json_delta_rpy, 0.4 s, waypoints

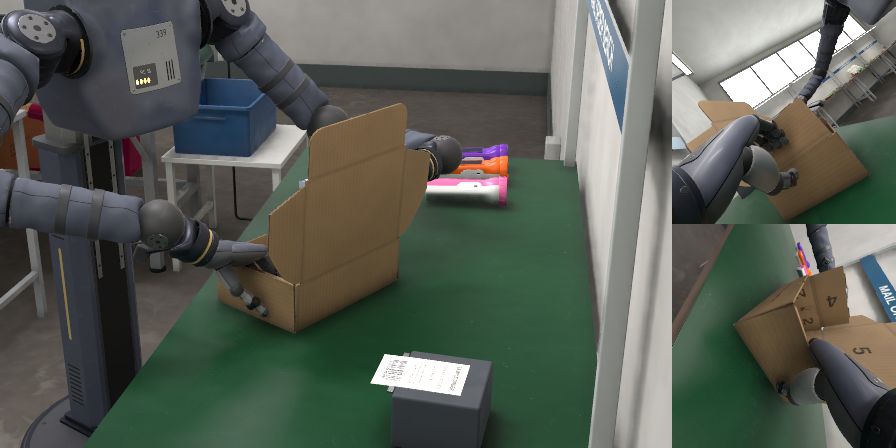R 519 -164 786, 51 12 -85, -4 99 12, 6, tips 12 43 123, 21 64 125, 4 63 125, -12 63 122, -28 64 110. L 511 122 864, -1 -76 -65, 8 65 -76, 40, tips 15 -21 124, 21 -76 125, 4 -77 125, -13 -80 122, -28 -82 109. Base. Camera 1456 -1182 1478, -57 73 -37, 79 61 -1

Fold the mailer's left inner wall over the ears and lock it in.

{"right": {"position": {"x": -0.9, "y": -0.2, "z": -12.0}, "rotation": {"roll": -0.8, "pitch": -0.6, "yaw": 0.2}, "grip": 0.00, "thumb": {"thumb_x": 3.9, "thumb_y": 8.3, "thumb_z": -2.7}, "index": {"index_x": -0.5, "index_y": -1.7, "index_z": -0.7}, "middle": {"middle_x": 0.1, "middle_y": -1.2, "middle_z": -0.4}, "ring": {"ring_x": 0.2, "ring_y": -1.9, "ring_z": -1.0}, "little": {"little_x": -0.2, "little_y": 0.3, "little_z": -0.4}}, "left": {"position": {"x": 11.1, "y": -24.2, "z": 4.0}, "rotation": {"roll": 0.7, "pitch": -0.3, "yaw": -0.1}, "grip": 0.53, "thumb": {"thumb_x": 0.0, "thumb_y": 6.8, "thumb_z": 1.3}, "index": {"index_x": 0.0, "index_y": -5.5, "index_z": 1.3}, "middle": {"middle_x": -0.1, "middle_y": -3.0, "middle_z": 0.6}, "ring": {"ring_x": 0.0, "ring_y": -0.1, "ring_z": 0.0}, "little": {"little_x": -0.1, "little_y": -0.3, "little_z": 0.4}}, "base": {"forward": -0.1, "left": 0.0, "turn_left": 0.0}}
